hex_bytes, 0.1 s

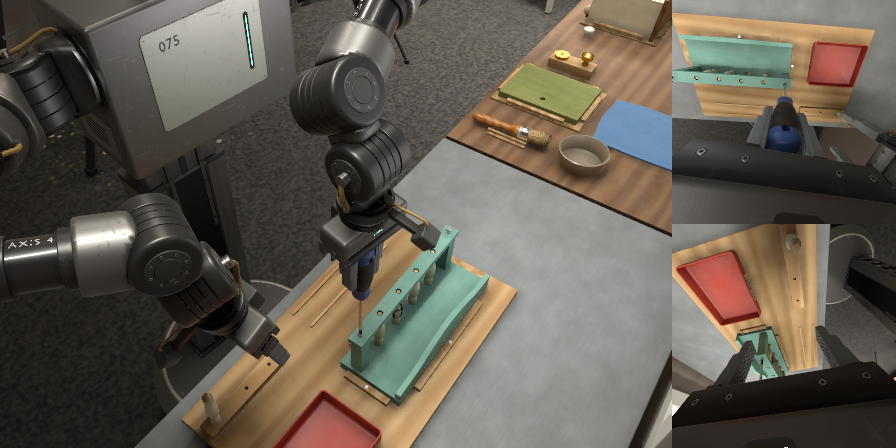R -126 720 441, 19 95 25, -79 0 61, 84. L 21 645 500, -3 100 2, -73 0 -68, 32. Base. Camera 925, -1 74 67, 100 2 0

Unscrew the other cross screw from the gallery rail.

8008008008008008003B681E7F98188017E57DEFFF800800800
